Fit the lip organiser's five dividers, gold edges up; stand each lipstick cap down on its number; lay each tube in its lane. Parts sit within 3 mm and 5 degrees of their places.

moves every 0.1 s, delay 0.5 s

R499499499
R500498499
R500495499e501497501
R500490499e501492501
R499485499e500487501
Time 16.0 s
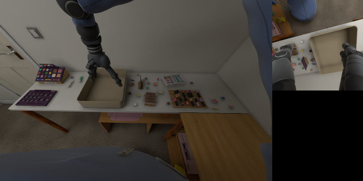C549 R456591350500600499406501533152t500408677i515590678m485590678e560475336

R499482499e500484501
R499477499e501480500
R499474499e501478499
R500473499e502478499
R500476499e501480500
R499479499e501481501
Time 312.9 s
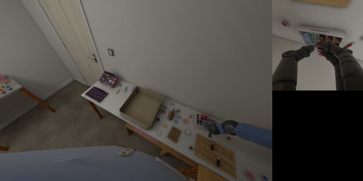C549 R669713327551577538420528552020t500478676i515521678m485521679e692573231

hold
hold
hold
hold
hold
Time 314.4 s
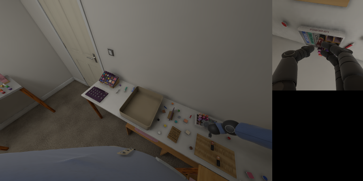C549 R669713327551577538419528552020t500478676i515521678m485521679e692573230

R500505500
R499505500
R498503499
hold
hold
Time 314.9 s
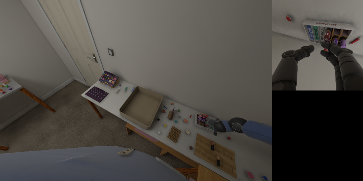C549 R676707329551577538419528552020t500478676i515521678m485521679e693568226

hold
hold
R499501500
R499504500
R498504500
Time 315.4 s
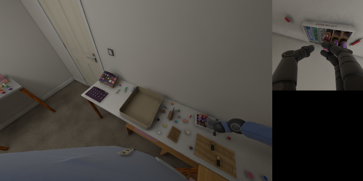C549 R676709329551577538420528552020t500478676i515521678m485521679e693569227

R497502500
R497500500
hold
Ri500504502
Ri500505502
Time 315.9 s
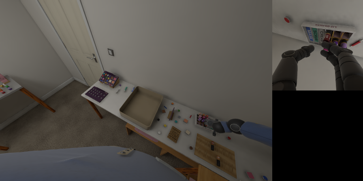C549 R677710329551577538420528552019t500478676i515520678m485521679e692569227

Ri500506502
hold
R499500500i500507502
Ri500507502
Ri500508503
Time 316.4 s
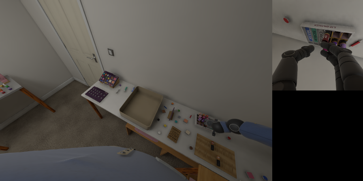C549 R676711329551577538419528552018t500478676i515517677m485521679e692570228

R499500499
hold
Ri500509503
Ri500509503
Ri500510504
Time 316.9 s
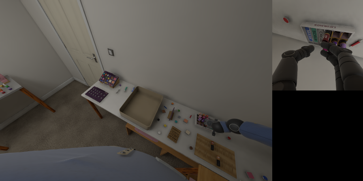C549 R676711329551577538419528552019t500478676i515518677m485521679e692570228

hold
R500500499i500511504
hold
R501500498i500511504
R502500498
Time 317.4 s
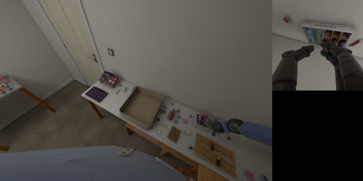C549 R676710329551577538419528552019t500478676i515518677m485521679e693570228

R502501498i500511503
R501501499i500511503
R500501498
R500501499
hold
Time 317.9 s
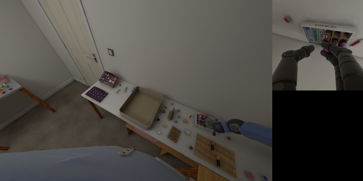C549 R677710329551577538419528552019t500478676i515520678m485521679e693570228

R500500499
R501499498
R501498498
R499497499i500507502
R498495499
